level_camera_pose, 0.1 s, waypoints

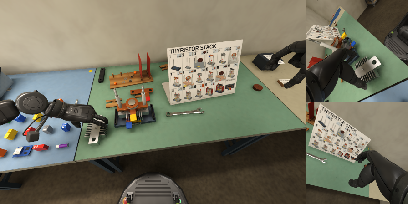R 402 247 304, 0 100 0, 0 0 100, 70, tips 15 4 124, 24 89 125, 7 89 125, -10 40 66, -22 39 59. L -273 490 253, -1 99 14, -99 0 -10, 96, tips 15 12 123, 24 -106 124, 7 -106 126, -10 -40 66, -22 -40 59. Base. Head 0 48. Camera 562, 0 79 62, 100 0 0
R601562326500600500500500600070t500500500i500500500m500500500r500500500l500500500 L432623313499599514401500490096t500500500i500500500m500500500r500500500l500500500 B500500500 E500500

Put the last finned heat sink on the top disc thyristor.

R601562326500600500500500600069t500499500 L432631313499599513401500489095i500500501 E501500
